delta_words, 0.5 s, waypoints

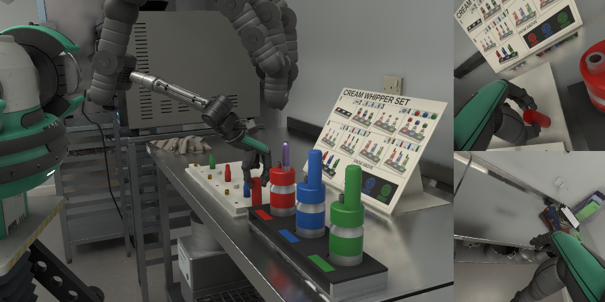R -28 28 287, -1 100 0, 99 1 -13, 96, tips 15 -12 123, 21 106 124, 4 106 125, -13 107 122, -28 104 102. L 66 354 1058, 0 100 0, -80 0 -60, 22, tips 15 -26 125, 24 -62 126, 7 -63 126, -10 -40 66, -22 -39 60. Base. Camera 426, -1 25 97, 100 3 0

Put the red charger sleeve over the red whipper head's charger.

R right 0 L right 2 up 51 near 4 close 18t502474491i498512495m499511494r500500496l502500496
